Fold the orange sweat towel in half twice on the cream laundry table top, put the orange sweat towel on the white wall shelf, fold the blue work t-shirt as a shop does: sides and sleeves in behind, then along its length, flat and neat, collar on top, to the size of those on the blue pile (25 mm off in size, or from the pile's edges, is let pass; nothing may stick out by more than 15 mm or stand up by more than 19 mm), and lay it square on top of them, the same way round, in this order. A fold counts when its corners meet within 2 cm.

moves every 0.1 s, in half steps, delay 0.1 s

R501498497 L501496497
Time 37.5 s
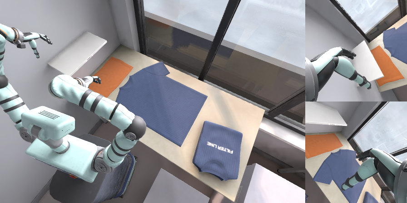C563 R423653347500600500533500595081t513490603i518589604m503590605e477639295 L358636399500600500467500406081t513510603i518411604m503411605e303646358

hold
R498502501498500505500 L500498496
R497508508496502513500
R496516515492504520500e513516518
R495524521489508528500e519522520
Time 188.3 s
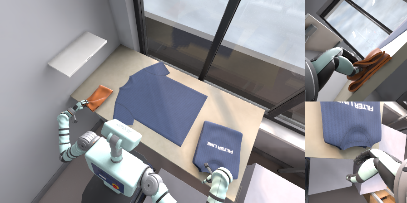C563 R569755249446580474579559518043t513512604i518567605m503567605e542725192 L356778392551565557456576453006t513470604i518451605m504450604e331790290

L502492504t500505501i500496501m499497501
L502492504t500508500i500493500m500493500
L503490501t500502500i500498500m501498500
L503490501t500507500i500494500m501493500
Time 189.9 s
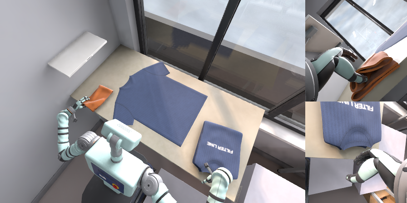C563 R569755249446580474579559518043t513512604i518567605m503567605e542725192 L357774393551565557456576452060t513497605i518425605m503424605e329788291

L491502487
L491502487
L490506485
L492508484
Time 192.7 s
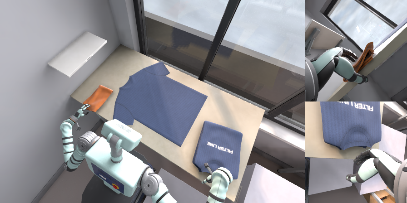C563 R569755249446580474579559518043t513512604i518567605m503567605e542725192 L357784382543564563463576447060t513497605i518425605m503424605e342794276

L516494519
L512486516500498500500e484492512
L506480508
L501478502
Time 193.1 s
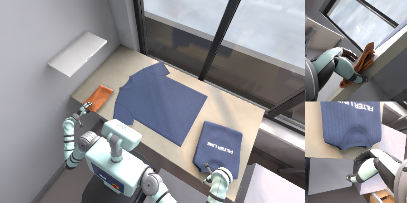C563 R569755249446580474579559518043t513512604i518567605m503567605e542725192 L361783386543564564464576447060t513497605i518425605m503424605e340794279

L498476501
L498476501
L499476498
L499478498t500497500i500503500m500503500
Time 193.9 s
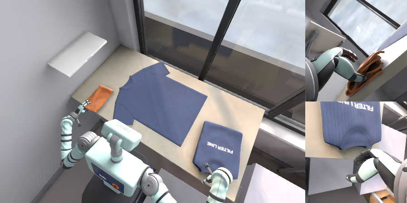C563 R569755249446580474579559518043t513512604i518567605m503567605e542725192 L360776386542564564464576447053t513493605i518428605m503426605e336790279

L496502497t500499500i500502500m500502500
L497504495t500496500i500505500m500505500
L497504495m500505500
L496502496t500496500i500505500m500505500
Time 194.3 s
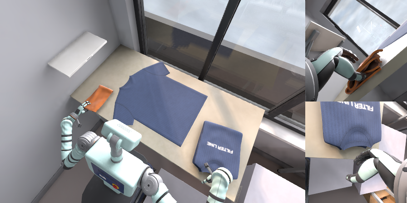C563 R569755249446580474579559518043t513512604i518567605m503567605e542725192 L360777385542564564464577447043t513488605i518433605m504431605e337791279

L496502496t500496500i500504500m500505500
L496502496t500496499m500502499
L496502496t501483496i500512497m500506498
L496502496t500497500i500505500m500505500
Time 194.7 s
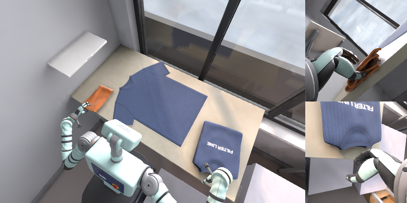C563 R569755249446580474579559518043t513512604i518567605m503567605e542725192 L359778384542564564464577447033t513483604i518438605m504436605e338791278

L498502496t499499501i500503501
L498504496t499501501i500501501m500503501
L496504496t500498500i500503500m500504500
L496502496t500496500i500505500m500505500
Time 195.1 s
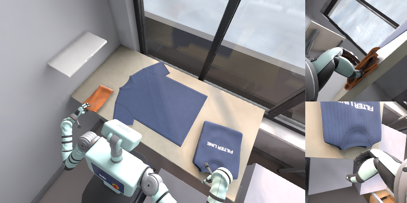C563 R569755249446580474579559518043t513512604i518567605m503567605e542725192 L359779384542564564464577447023t513478604i518444605m504442605e339792277

L496502496i500504500m500505500
L496502496t500497500i500505500m500505500
L496502496t500496500i500504500m500505500
L496502496m500505500
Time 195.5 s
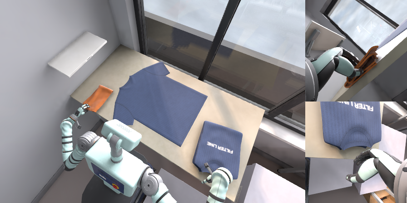C563 R569755249446580474579559518043t513512604i518567605m503567605e542725192 L358780383542564564464577447013t513474604i518449606m504448605e340792276

Lt500496500m500503500
L499500498t501489497i499509497m500504499
Lt503476489i499518492m500508496
Lt505466480i498526486m500513493
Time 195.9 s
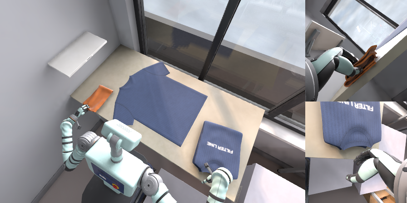C563 R569755249446580474579559518043t513512604i518567605m503567605e542725192 L358781383542564564464577447004t513469604i517452605m504452605e340793276

Lt505466479i498526485
Li497526486
Lt505466479m503511494
Li498527485m504512494
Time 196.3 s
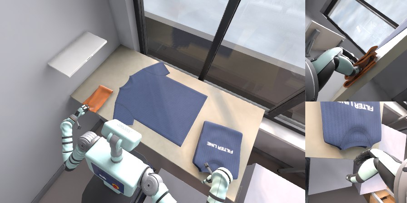C563 R569755249446580474579559518043t513512604i518567605m503567605e542725192 L358781383542564564464577447001t513467603i518453605m501454604e340793276

Lt505465478i497528484
hold
Lt505465478
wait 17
Lm497512494
hold
hold
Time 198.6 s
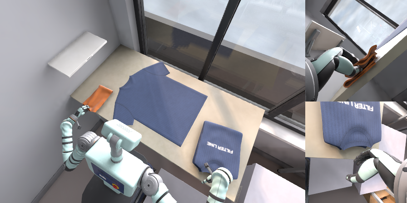C563 R569755249446580474579559518043t513512604i518567605m503567605e542725192 L358781383542564564464577447001t514468604i518454606m508455604e340793276

hold
hold
Lt505464478
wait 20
L501482506498500501500
L503468514495500503500
L505462520493500504500
L506460521493500504500
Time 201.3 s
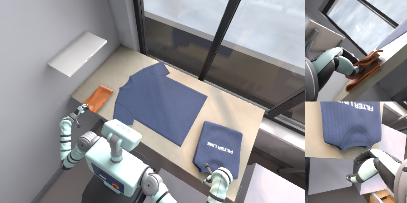C563 R569755249446580474579559518043t513512604i518567605m503567605e542725192 L359777385542567562463574445001t514468604i518454605m508455604e336790278

L506462521494500505500
L509464522494500505500
L511464526491500504500
L512466530491500504500
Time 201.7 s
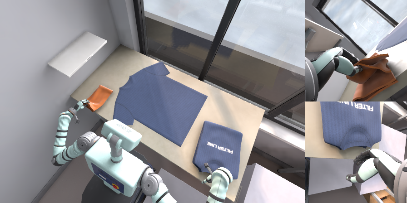C563 R569755249446580474579559518043t513512604i518567605m503567605e542725192 L361769390539572557460569440001t514469604i518454605m508455604e326780284

L513470531494500505500
L514472533494500505500
L518472536492502506500t505463477
L521472538492502506500
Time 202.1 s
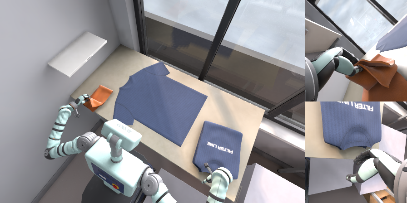C563 R569755249446580474579559518043t513512604i518567605m503567605e542725192 L364763398536577552456564436001t514469604i518455605m508455604e317767293

L523474542492500506500
L522476545492500506500
L523478547492500506500
L526480547492500506500
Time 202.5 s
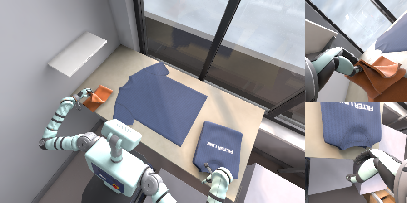C563 R569755249446580474579559518043t513512604i518567605m503567605e542725192 L370758408533582546453557432001t514469604i518455605m507455604e313754307

L526484547492500506500
L525490546492500506500
L525494546492500506500
L526494547494500505500m497512494
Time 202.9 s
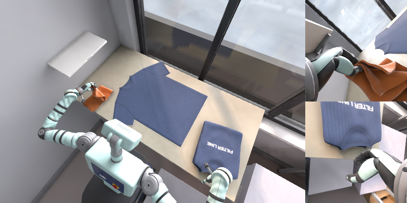C563 R569755249446580474579559518043t513512604i518567605m503567605e542725192 L376756418529587540450549429001t514469604i518455605m507455604e313744321

L526496547496500504500
L526496547494500505500i497527484m499512493
L527496549494500505500t506462477m502512493
L527496549494500505500i497528485
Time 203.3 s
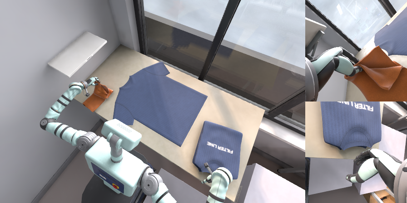C563 R569755249446580474579559518043t513512604i518567605m503567605e542725192 L382756429526590534448543427001t513469604i518455605m501456604e318736335

L526496547496500504500i497528484
L527496545496500504500m501513493
L526496543494500505500t506461476
L526496543494500505500
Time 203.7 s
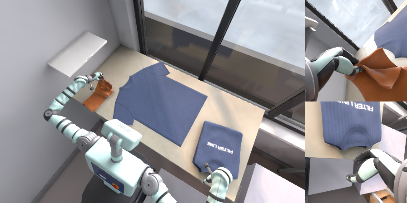C563 R569755249446580474579559518043t513512604i518567605m503567605e542725192 L388756440523593530446537425001t513470604i518456606m505456605e325729346

L524498544494500505500
L526502543495500507500
L527508545496500506500
L528512547496500504500
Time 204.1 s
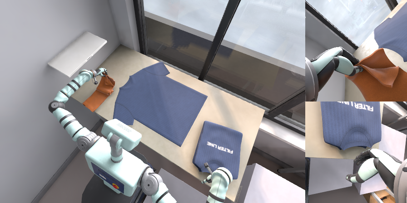C563 R569755249446580474579559518043t513512604i518567605m503567605e542725192 L395757452518595524443530423001t514470604i518456606m505457605e339717359

L527518545494500505500
L524524539494500505500
L521526532496502504500
L514526524496502504500
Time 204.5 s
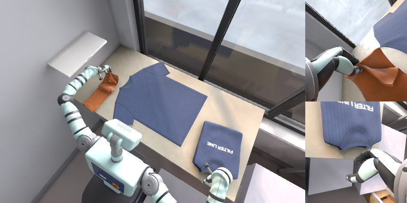C563 R569755249446580474579559518043t513512604i518567605m503567605e542725192 L400762460515597519442525422001t514470604i518456606m505457604e351714366

L506526513496500504500
L501526502496500504500
L494528492496502504500
L489528487496502504500
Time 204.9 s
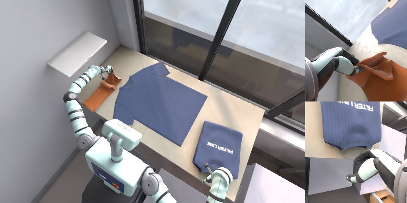C563 R569755249446580474579559518043t513512604i518567605m503567605e542725192 L401769462513598515440520422001t514470604i518456606m505457604e358716370

L493516490
L497502495
hold
hold
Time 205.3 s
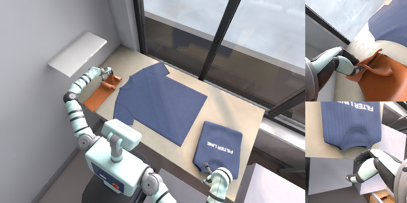C563 R569755249446580474579559518043t513512604i518567605m503567605e542725192 L400772461511598514440518422001t514470604i518456606m505457604e357717370

hold
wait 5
L493498486500502500500
L485498474
L480496470500502500500
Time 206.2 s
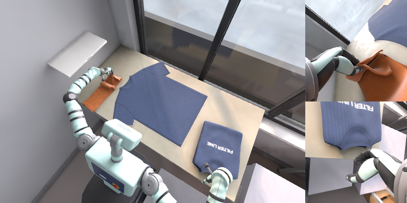C563 R569755249446580474579559518043t513512604i518567605m503567605e542725192 L399772459511598514439518423001t514470604i518456606m505457604e354716368

L480496470
L479498468
L479498466501502497500i497528484
L479498466
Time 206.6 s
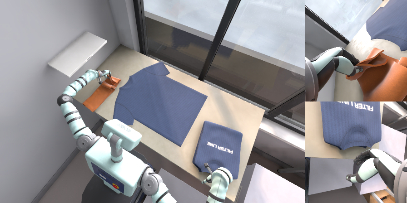C563 R569755249446580474579559518043t513512604i518567605m503567605e542725192 L395772454511598514438518423001t514470604i518456606m505457604e348716365

L478496464m499512493
L477496462502500499500t505459475
L477498462502502499500i497528483
L476498461501502497500
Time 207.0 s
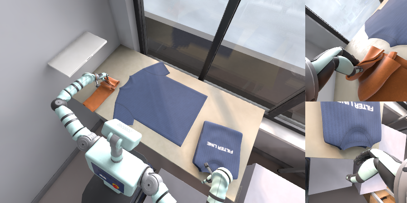C563 R569755249446580474579559518043t513512604i518567605m503567605e542725192 L390772447513598516438520424001t513470605i518457606m504457604e338719358

L476496461501502497500m501512493
L474496461503500496500
L473498460503500496500e466520463
L475498459503502496500
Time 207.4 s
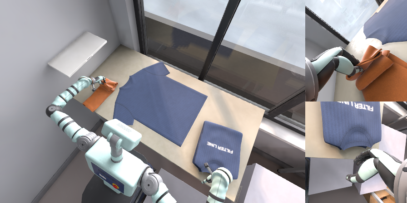C563 R569755249446580474579559518043t513512604i518567605m503567605e542725192 L385772439515597518438523425001t513470605i518457606m503457604e329725350

L475496459
L476498461502502499500
L476498461503502496500
L474498461503500496500
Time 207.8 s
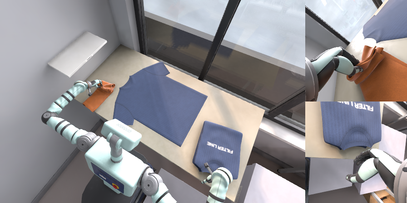C563 R569755249446580474579559518043t513512604i518567605m503567605e542725192 L380772430516597520438526426001t513470605i518456606m504457604e322730341

L474496461503500496500
L476496461503502496500e482516460
L476498461503502496500
L475498463504500496500
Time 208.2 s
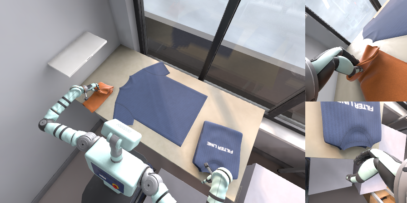C563 R569755249446580474579559518043t513512604i518567605m503567605e542725192 L374772420520595523438530427001t513470605i518456606m504457604e315736328

L475498463504502496500
L476498465504502496500
L477498467506502495500
L479500466506502495500
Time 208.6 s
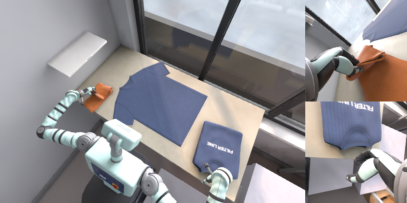C563 R569755249446580474579559518043t513512604i518567605m503567605e542725192 L368772413523594527439535429001t513470605i518456606m504457604e313743318

L479500466504500496500
L478498469504500494500
L480498470504502494500
L481500471504502496500
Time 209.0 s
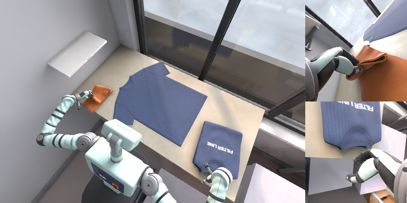C563 R569755249446580474579559518043t513512604i518567605m503567605e542725192 L364773407526592530440540431001t513470605i518456606m504457604e312748311

L484498477
L490498485502500499500
L496498496502500499500
hold
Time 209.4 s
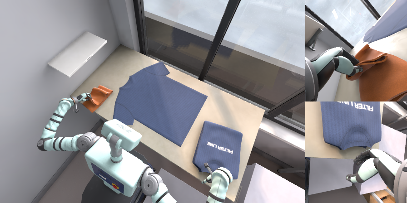C563 R569755249446580474579559518043t513512604i518567605m503567605e542725192 L361773402528590532440543432001t513470605i518456606m504457604e313752304

L499498498
hold
hold
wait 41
Le506540508
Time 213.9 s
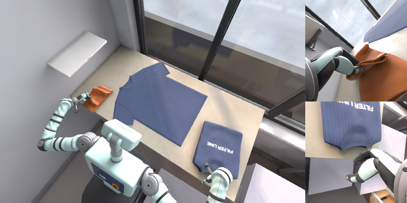C563 R569755249446580474579559518043t513512604i518567605m503567605e542725192 L361773402529590533440543432001t514470605i518456606m504457604e313753304

L499496498e520584517
Le528596524
Le535592530
Le542592535
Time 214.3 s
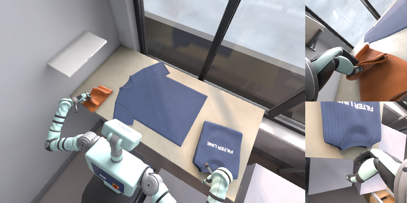C563 R569755249446580474579559518043t513512604i518567605m503567605e542725192 L361773402529590533440544432001t514470605i518456606m504457604e318773309

Le547584541
L500496500e548572547
L507486510498500501500e528532547
L514474520496498502500e503492541
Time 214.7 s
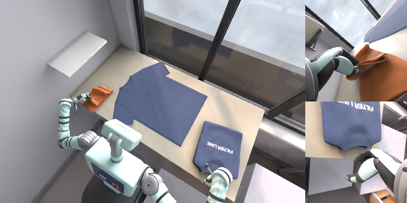C563 R569755249446580474579559518043t513512604i518567605m503567605e542725192 L361773402529590533441544432001t514469605i518456606m504457604e326786315

L517466525497496504500
L521466528496496502500
L522466531496496502500
L523468533497496504500
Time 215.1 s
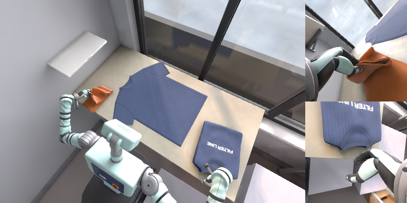C563 R569755249446580474579559518043t513512604i518567605m503567605e542725192 L365767408527591531441541430001t514470605i518456606m504457604e325782324

L524472535499496503500
L525476537498496501500
L526480539496496502500
L527484540497498504500
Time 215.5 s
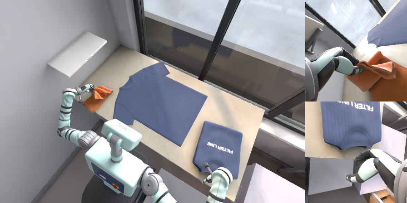C563 R569755249446580474579559518043t513512604i518567605m503567605e542725192 L371761416524593529442537427001t514470605i518456606m504457604e324774334

L530486543497498504500e513474549
L532486547
L533488548498498501500
L533488548497498504500e523472551
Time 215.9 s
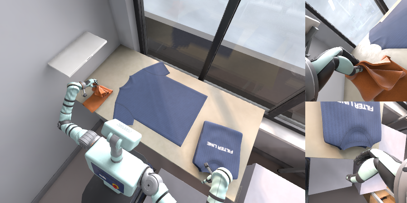C563 R569755249446580474579559518043t513512604i518567605m503567605e542725192 L377759426521594526443534426001t514470605i518456606m504457604e326766345

L534490550497498504500e529474553
L535490552496498502500
L535492552498498501500
L534494550499498503500
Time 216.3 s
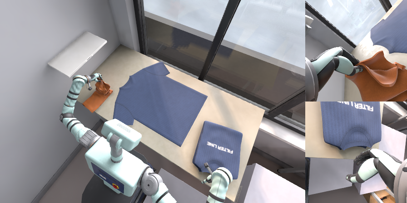C563 R569755249446580474579559518043t513512604i518567605m503567605e542725192 L385757438519595523443530424001t513470605i518456606m504457604e332759356

L534494550499498503500
L534496550497498504500
L534498550
L534498550498498501500
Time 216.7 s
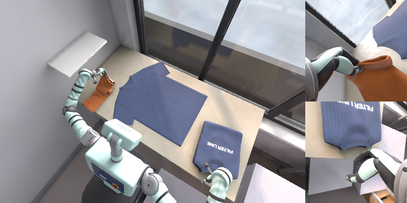C563 R569755249446580474579559518043t513512604i518567605m503567605e542725192 L393757451515597520443526422001t513470605i518456606m504457604e341750368

L534502550496498502500
L536504549
L534504546499500503500
L531506540497500504500
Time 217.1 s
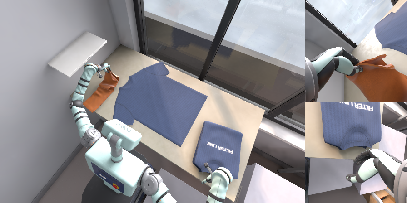C563 R569755249446580474579559518043t513512604i518567605m503567605e542725192 L400758461514597518444523421001t513470605i518456606m504457604e351750375

L528510538497498504500
L526514534497500504500
L523522529497500504500
L521530525496500504500
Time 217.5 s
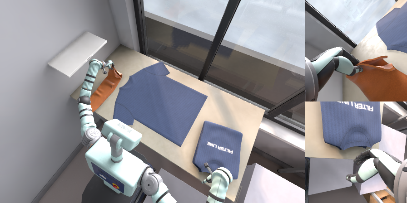C563 R569755249446580474579559518043t513512604i518567605m503567605e542725192 L405760470512598515443519420001t513470605i518456606m504457604e364749382

L520534521496500504500
L516534519497500504500
L507522510
L503506501
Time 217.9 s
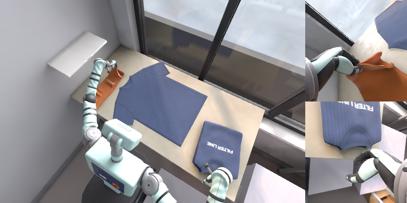C563 R569755249446580474579559518043t513512604i518567605m503567605e542725192 L409768476509599511443514419001t513470605i518456606m504457604e374749385

hold
hold
hold
hold
